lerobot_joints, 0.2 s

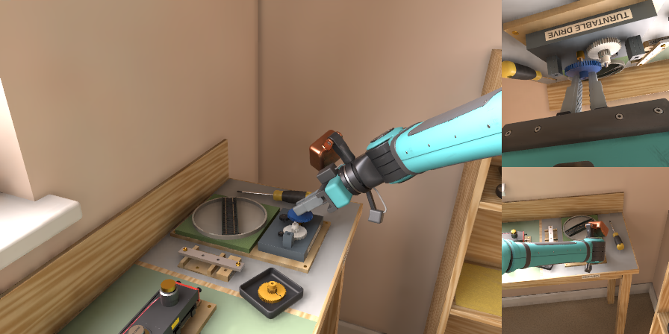R joints 60 1 120 62 47 -98, 504 -483 76, 76 -3 -65, 4 100 0, 12. Camera 338 214 494, 34 -84 -42, -93 -37 -1
{"j1.pos": 60.1, "j2.pos": 1.0, "j3.pos": 120.4, "j4.pos": 61.8, "j5.pos": 46.9, "j6.pos": -97.9, "grip.pos": 11}

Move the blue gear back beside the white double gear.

{"j1.pos": 60.1, "j2.pos": 1.4, "j3.pos": 120.9, "j4.pos": 62.4, "j5.pos": 46.7, "j6.pos": -98.6, "grip.pos": 6}
